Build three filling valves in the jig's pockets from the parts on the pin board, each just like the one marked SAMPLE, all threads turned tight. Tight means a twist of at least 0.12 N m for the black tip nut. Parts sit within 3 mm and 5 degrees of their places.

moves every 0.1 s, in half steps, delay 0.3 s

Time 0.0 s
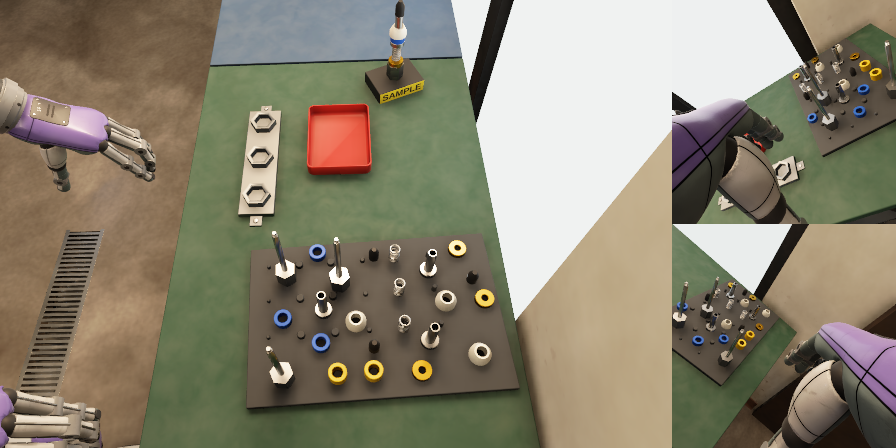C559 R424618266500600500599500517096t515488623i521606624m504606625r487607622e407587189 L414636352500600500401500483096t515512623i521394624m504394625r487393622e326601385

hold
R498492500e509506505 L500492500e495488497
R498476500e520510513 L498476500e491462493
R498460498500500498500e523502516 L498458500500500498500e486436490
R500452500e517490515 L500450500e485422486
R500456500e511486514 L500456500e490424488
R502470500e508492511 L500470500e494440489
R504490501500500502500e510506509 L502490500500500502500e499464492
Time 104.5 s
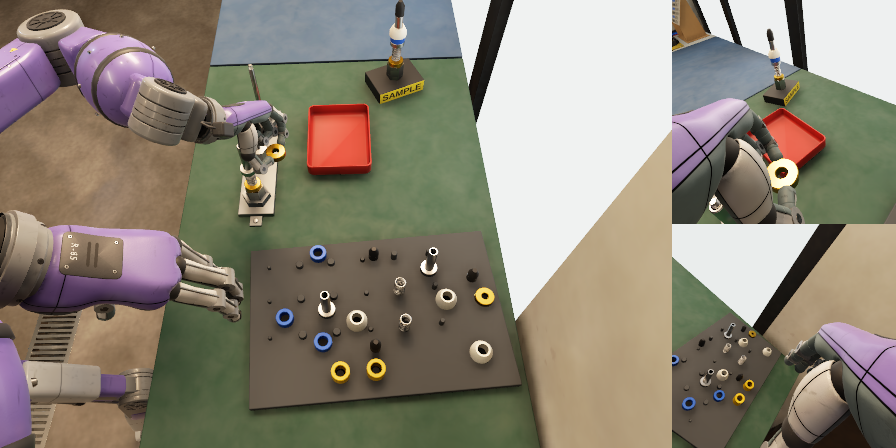C559 R456607294500600500598500518096t515488623i521606624m504606625r487607622e446587221 L468658380536592486464500407016t517476606i517434608m506456567r490458559e387627409

L437496584500476500500r500501501
L447500572500480500500
L460502553500484500500
L475504535500490502500
L487504518500494502500
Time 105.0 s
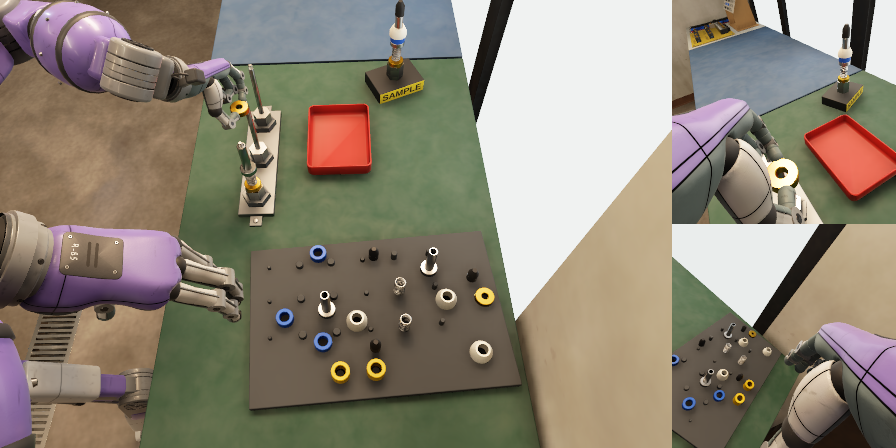C559 R456607294500600500598500518096t515488623i521606624m504606625r487607622e446587221 L452656402537593494485500401016t517476606i517433608m506456567r490458560e365620415

L495502509
L498500502
hold
hold
hold
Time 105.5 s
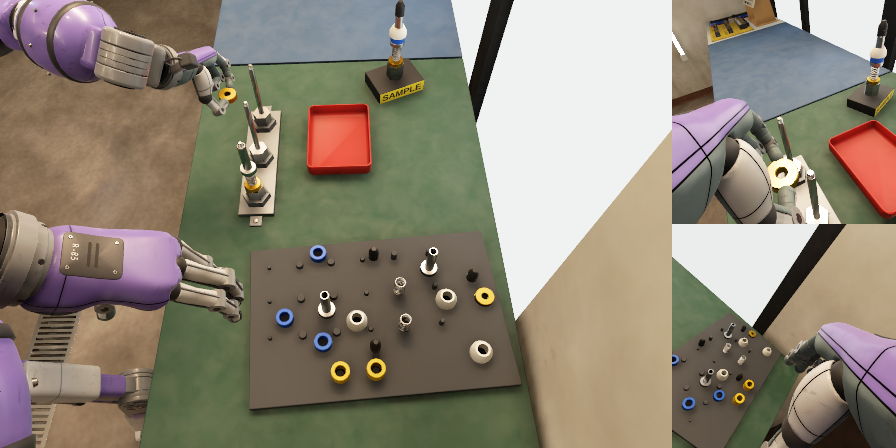C559 R456607294500600500598500518096t515488623i521606624m504606625r487607622e446587221 L447657409537593496491500400016t517476606i517433608m506456567r490459560e358617415

L508500501
L518500499
L528500497
L530500499
L526502500
L516504499
L508510501
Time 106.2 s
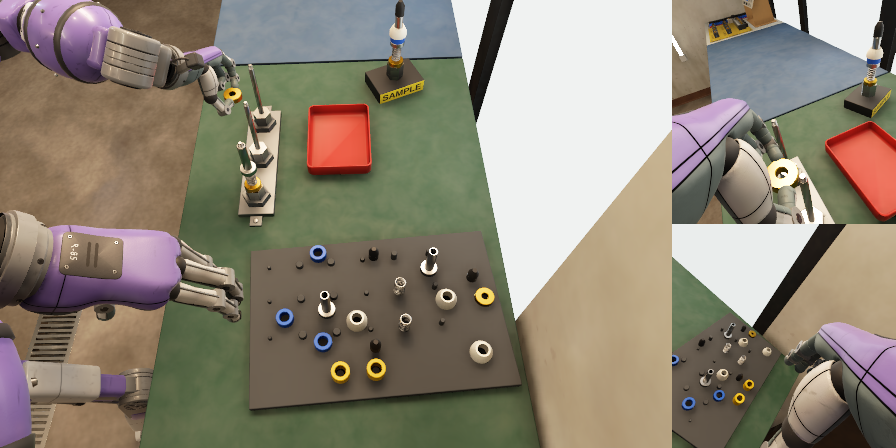C559 R456607294500600500598500518096t515488623i521606624m504606625r487607622e446587221 L451657409537593496491500400016t517476606i517433608m506456567r490459560e363619415

L502518500
L500522500
L500524500
L500530500
L500538498
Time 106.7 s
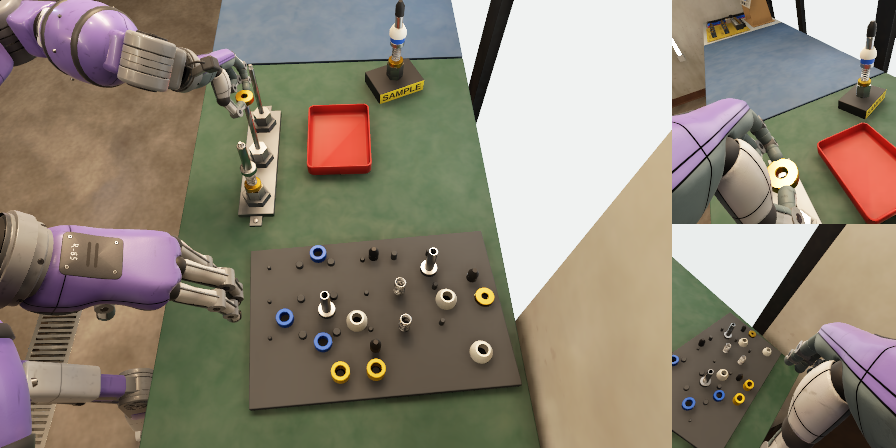C559 R456607294500600500598500518096t515488623i521606624m504606625r487607622e446587221 L454659409537593497491500400016t517476606i517433608m506456567r490459560e365621415

L500556500
L500568500
L500572500e502510500
L500572500
L500566500
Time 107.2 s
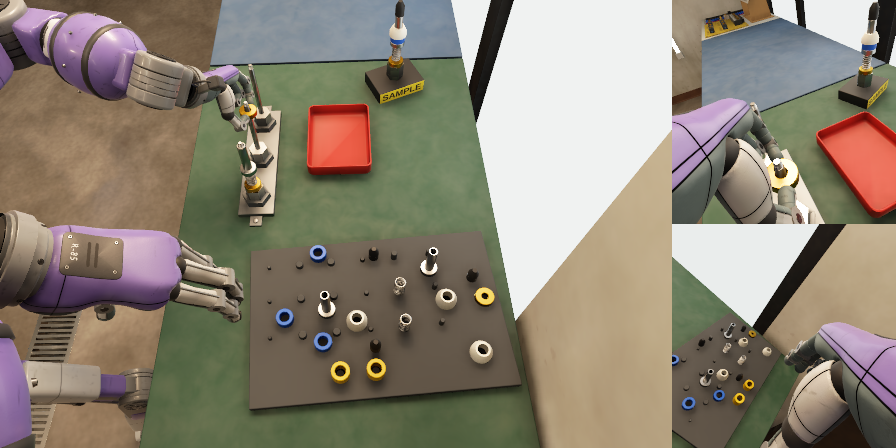C559 R456607294500600500598500518096t515488623i521606624m504606625r487607622e446587221 L454668409537593497491500400016t517476606i517433608m506456567r490459560e365623415

L498564500
L500548500
L500532500
L500514500
hold
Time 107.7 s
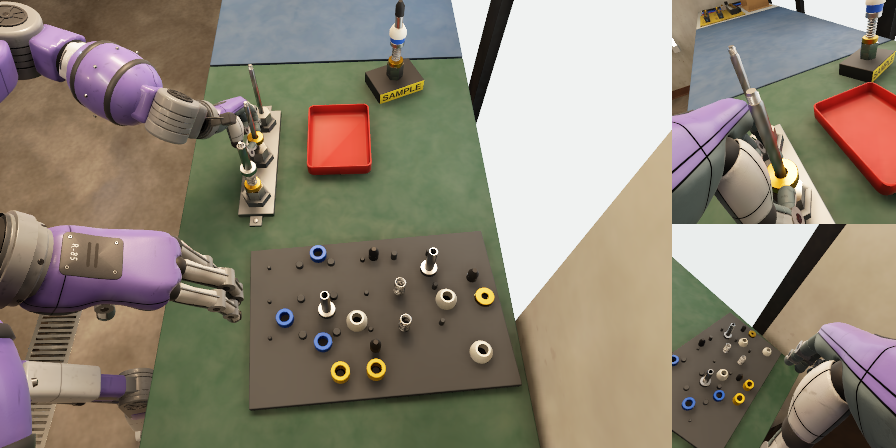C559 R456607294500600500598500518096t515488623i521606624m504606625r487607622e446587221 L454687409537593497491500400016t517476606i517433608m506456567r490459560e366627414

hold
hold
L500500500500498500500t500499500i500501500
Lt500501500i500499500
L500496500t500502500
L500480500t500503500i500498500
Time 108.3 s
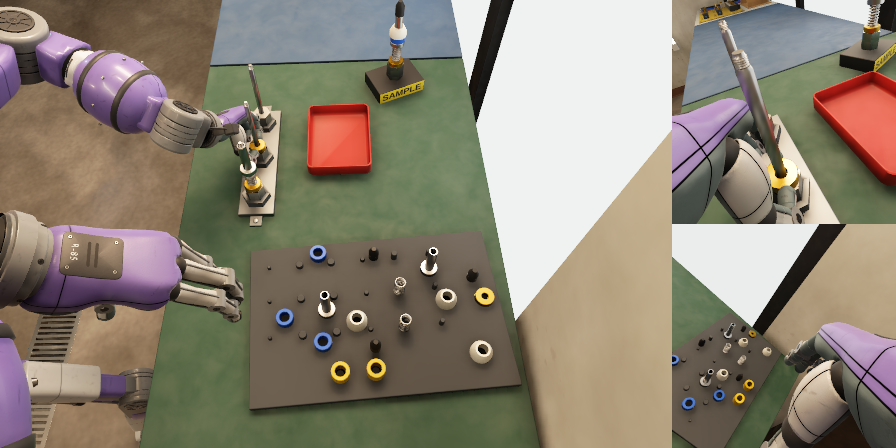C559 R456607294500600500598500518096t515488623i521606624m504606625r487607622e446587221 L454691409537593497491500400016t517476606i517433608m506456567r490459560e367628414

L500458500500502500500t500503500i500497500
L500430500t499505500i499493500m500500501r500500501
L500410502i499494499m500500504r500501503
L500400502t499502500m500500505r500501504
L500408500m500500505r500501504
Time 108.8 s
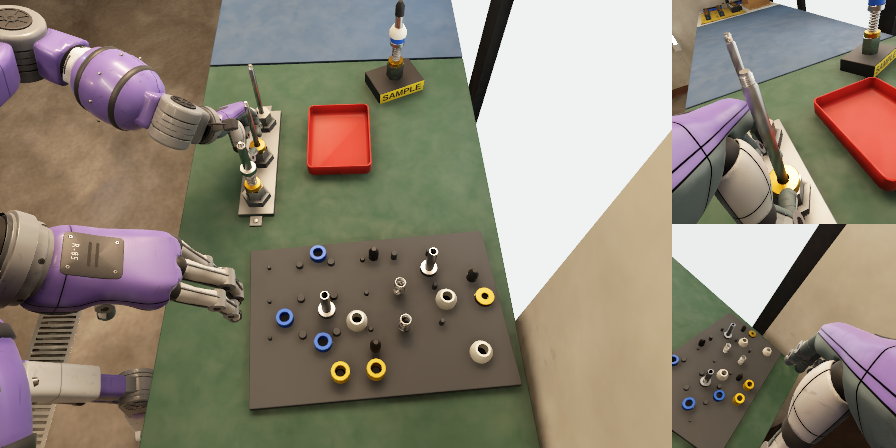C559 R456607294500600500598500518096t515488623i521606624m504606625r487607622e446587221 L454687409537593497492500400020t517479606i517431608m506456567r490459560e366627414

L500428500
L500450500t501500500
L500476500
L500492500
hold
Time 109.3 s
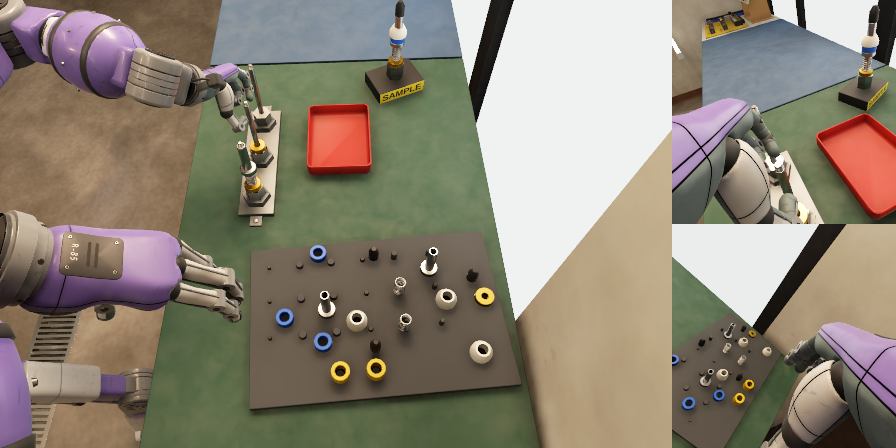C559 R456607294500600500598500518096t515488623i521606624m504606625r487607622e446587221 L454664409537593497491500400026t516482607i516425607m506456573r490460565e364621415

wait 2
Lt500501504i499497506
Lt502509512i498487514
Lt502519517i499477516
Lt498525512i500475509
Lt498520504i501485502
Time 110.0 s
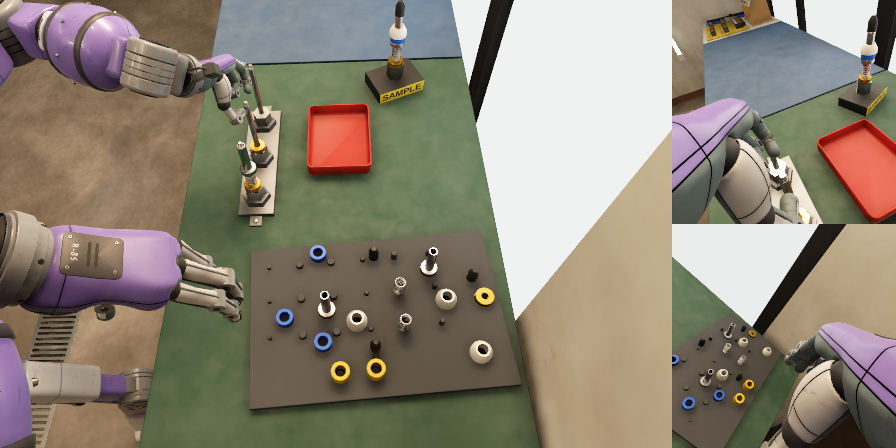C559 R456607294500600500598500518096t515488623i521606624m504606625r487607622e446587221 L454661409537593497491500400029t517483609i515422612m506456574r490460565e365621415

Lt498511499i501494499
Lt499505499
hold
hold
L507482493t500492501i500503501
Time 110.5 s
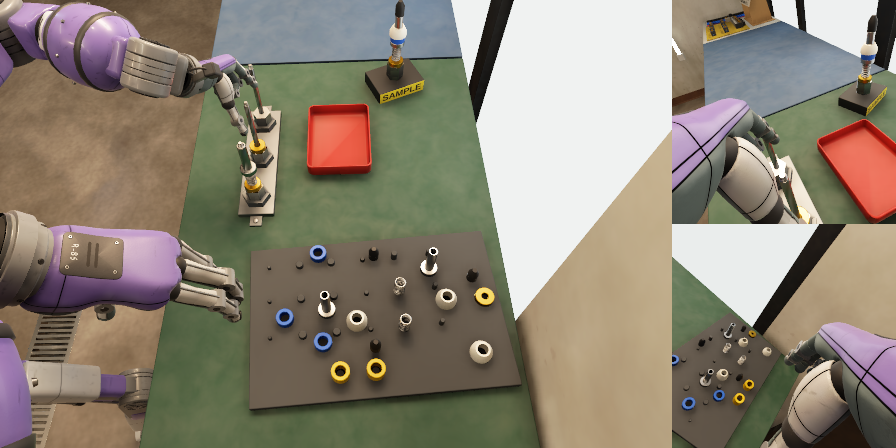C559 R456607294500600500598500518096t515488623i521606624m504606625r487607622e446587221 L454661409537593497491500400070t516510623i515395624m506456574r490460565e365621415

L515464481500502500500t500488501i500509501
L532460462500504500500t500487501i500512501e548500494
L547466443502506500500t500487500i500509500
L557478431502506502500t500487500i500505498
L560494425500508502500t500487500i500507499
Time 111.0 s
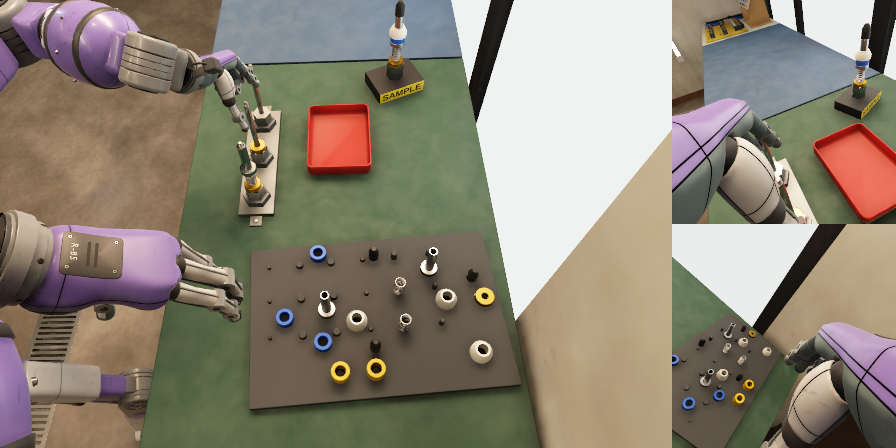C559 R456607294500600500598500518096t515488623i521606624m504606625r487607622e446587221 L456656406537593496491500400058t515503624i515403626m506456574r490460565e367621415

L560508425500508500500t500487500i500511500
L559518427502508500500t500489500i500512500
L559524427502508500500t500491500i500512500e575518461
L559530427500508500500t500501500i500505500e570516458
L559534429500508500500t500495499i500507499e565518454
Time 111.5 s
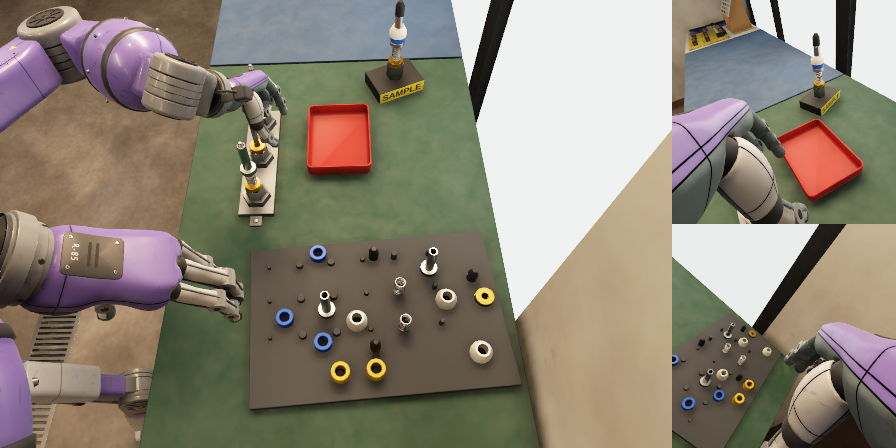C559 R456607294500600500598500518096t515488623i521606624m504606625r487607622e446587221 L471654388536593495484501401031t515483624i515418626m506456574r490460565e388625409

L557536429500508502500t500501500i500502500e561520451
L553538432502506500500t500497500i500504500e556520448
L555542430502506500500t501493499i501508499m500500499e555520444
L555542432500508500500t500499500i500501500m500500501e551518443
L555540432500508500500t500494499i500506499m500500501e547518441
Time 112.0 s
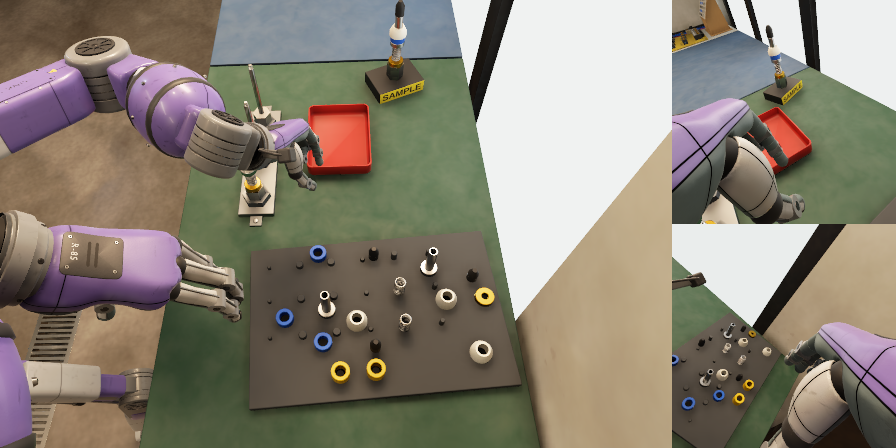C559 R456607294500600500598500518096t515488623i521606624m504606625r487607622e446587221 L487662369535594493477501403021t515478624i515428625m506456574r490460565e406630397

L555540432500508500500t499502501i499498501e546516435
L555542432502506500500e543516432
L554538434502506500500e539512432
L552536434500508500500e535510431
L542526448500506498500e527506443
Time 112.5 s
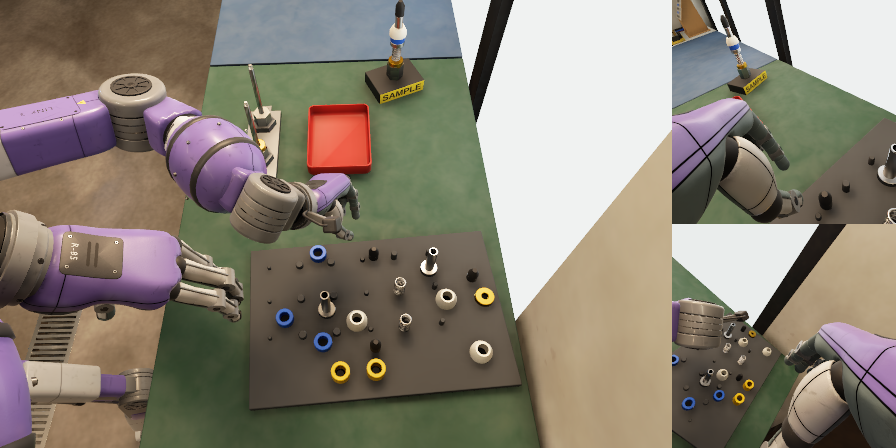C559 R456607294500600500598500518096t515488623i521606624m504606625r487607622e446587221 L501673351533594492471502404014t515474624i515433625m506457574r490460565e420635381

L528518463500504498500
L517510479
L510504490500502500500
hold
hold
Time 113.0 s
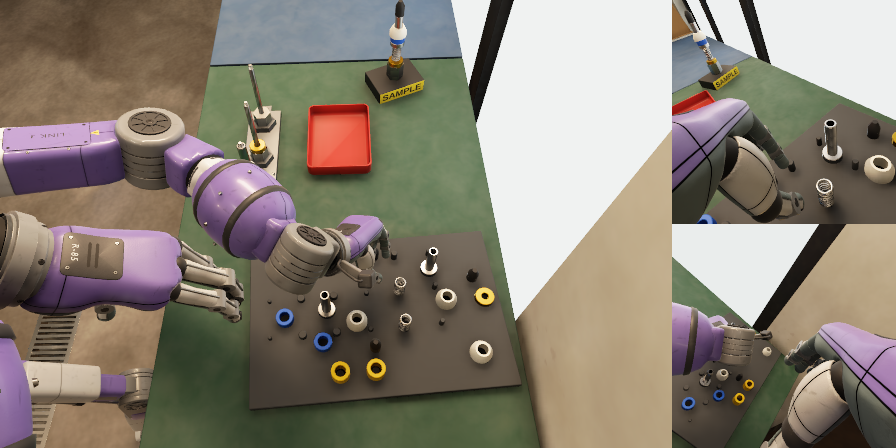C559 R456607294500600500598500518096t515488623i521606624m504606625r487607622e446587221 L512680337533594491466502406017t515476625i515431626m506456574r490460565e428637365

hold
L515510493
L530520487
L532530484
L524534488
L513534494
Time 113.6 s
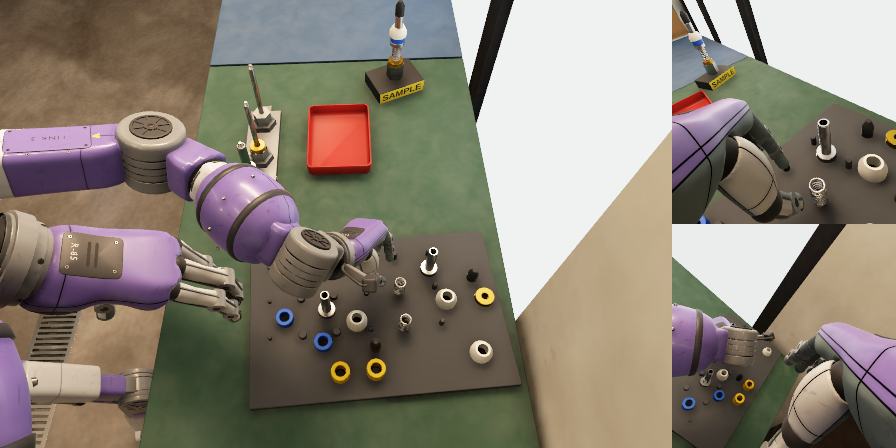C559 R456607294500600500598500518096t515488623i521606624m504606625r487607622e446587221 L514681336533594490466502406017t515476625i515431626m506456574r490460565e429637362

L504528499
L500516500
hold
L500500500
hold
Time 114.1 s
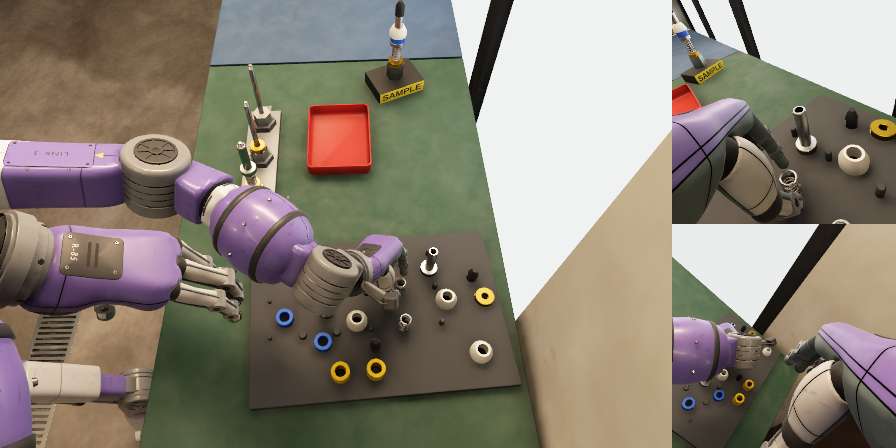C559 R456607294500600500598500518096t515488623i521606624m504606625r487607622e446587221 L519689334533594490466502406017t515476625i515431626m506456574r490460565e431640354

Lt500496500i500504500
Lt500494500i500506500
Lt500494500i500506500
Lt500495500i500507500
Lt500495500i501507500
Lt500495500
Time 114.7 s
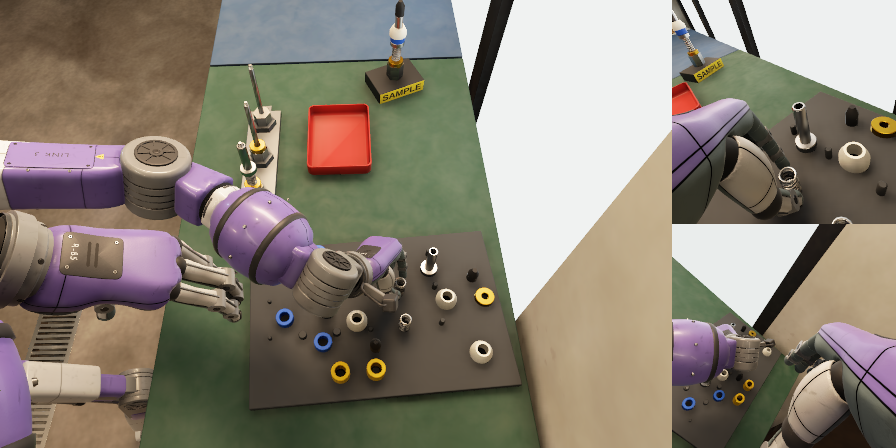C559 R456607294500600500598500518096t515488623i521606624m504606625r487607622e446587221 L519690334533594490466502406011t515471625i515435626m506456574r490460565e430640354

Lt500496499i501505498
Lt501492497i501509496m500500497r500499498
L500500500r500500497
L500498500t501490497i501510497m500500497r500500497
L500492500t501491498m500500497r500500497
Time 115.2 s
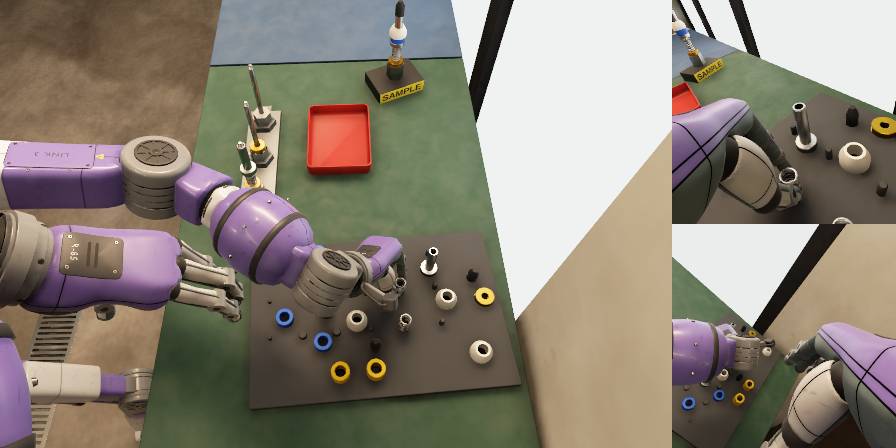C559 R456607294500600500598500518096t515488623i521606624m504606625r487607622e446587221 L519690334533594490466502406006t515468625i516439626m506456574r490460565e430640354

L500474500m500500497r500500497
L500458500
L498450502m500500497r500499497
L493458505500498500500e503478516
L477462522500496500500e494482537
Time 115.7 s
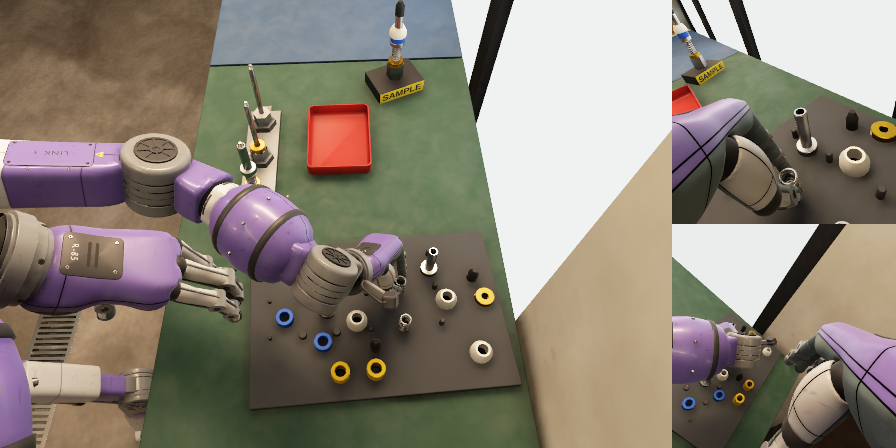C559 R456607294500600500598500518096t515488623i521606624m504606625r487607622e446587221 L519687334533594490466502406006t515469625i516440626m506456569r490460560e431639355

L458464542500492500500i501508498m500500497r500499499e484490560
L441464561500490500500e473496578
L431464571500488500500e463496583
L426464577500488500500e455494585
L422464580500486502500e451492581
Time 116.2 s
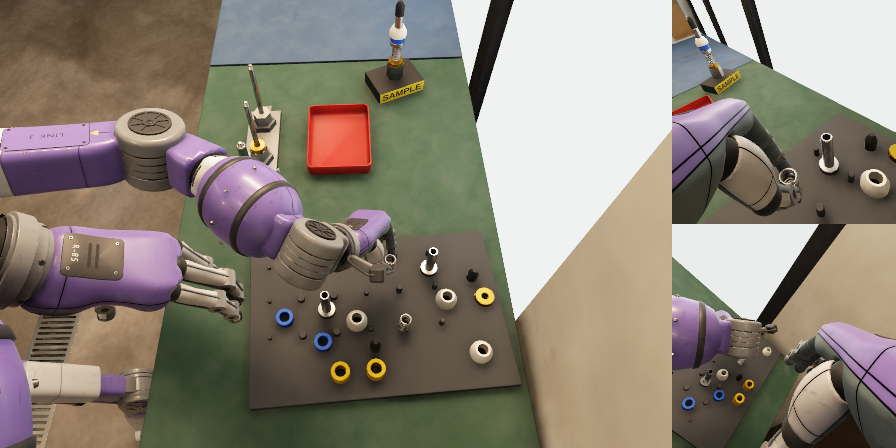C559 R456607294500600500598500518096t515488623i521606624m504606625r487607622e446587221 L513676340534594492470503405006t515468625i515440626m507456566r490458558e429635363

L422466580500486502500e448490576
L422466578500486502500e445490572
L424466578500486502500e442486567
L424466578498486502500e438484563
L426462577498486500500
